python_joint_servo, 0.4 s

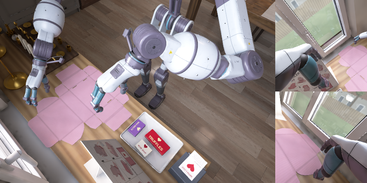R joints 75 35 -90 70 43 -20 38, 877 -142 827, 24 11 -97, 88 41 26, 88, tips 22 5 154, 30 112 155, 6 113 154. L joints 58 49 -35 109 47 -81 30, 733 274 1129, 7 -1 -100, -99 14 -7, 88, tips 22 -4 154, 30 -112 155, 6 -113 154. Torso joints 551. Camera 956 563 1720, -44 -34 -83, -68 73 6
right.servo_j([1.306, 0.609, -1.576, 1.220, 0.748, -0.351, 0.662])
right.gripper.move(0.088)
right.move_thumb(0.022, 0.005, 0.154)
right.move_index(0.030, 0.112, 0.155)
right.move_middle(0.006, 0.113, 0.154)
left.servo_j([1.015, 0.848, -0.609, 1.894, 0.824, -1.405, 0.531])
left.gripper.move(0.088)
left.move_thumb(0.022, -0.004, 0.154)
left.move_index(0.030, -0.112, 0.155)
left.move_middle(0.006, -0.113, 0.154)
torso.move(0.551)

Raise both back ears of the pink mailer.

right.servo_j([1.302, 0.613, -1.569, 1.227, 0.735, -0.356, 0.668])
right.gripper.move(0.063)
right.move_thumb(0.022, 0.024, 0.154)
right.move_index(0.030, 0.098, 0.155)
right.move_middle(0.006, 0.104, 0.154)
left.servo_j([0.938, 0.751, -0.682, 1.761, 0.722, -1.142, 0.429])
left.gripper.move(0.074)
left.move_thumb(0.022, -0.018, 0.154)
left.move_index(0.030, -0.104, 0.155)
left.move_middle(0.006, -0.105, 0.154)
